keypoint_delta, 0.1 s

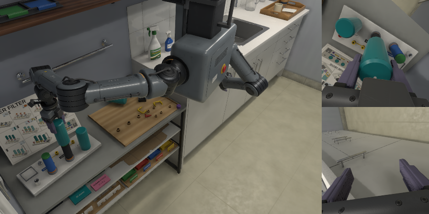R 485 1052 1494, 42 70 58, -37 71 -60, 94. L -494 842 846, 0 100 0, -33 0 -95, 58. Base. Camera 1118, 0 65 76, 100 0 0

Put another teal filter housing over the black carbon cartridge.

R500500500 L499507501501500505498500496 B500500500
